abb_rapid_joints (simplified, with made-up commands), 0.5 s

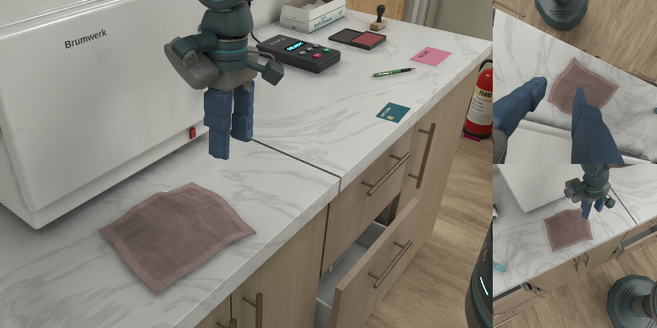R joints -2 31 100 7 47 14, 593 42 150, 3 9 -100, 29 95 10, 47. Torso joints 277. Camera 390 641 557, 22 -79 -57, -96 -26 0
MoveAbsJ [-2.0,31.3,99.8,7.2,47.2,14.1], v10, fine, tool0;
g_MoveTo 47.4;
Set_torso [277.0];

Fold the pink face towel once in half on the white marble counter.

MoveAbsJ [1.3,42.1,100.5,16.9,33.1,16.9], v300, fine, tool0;
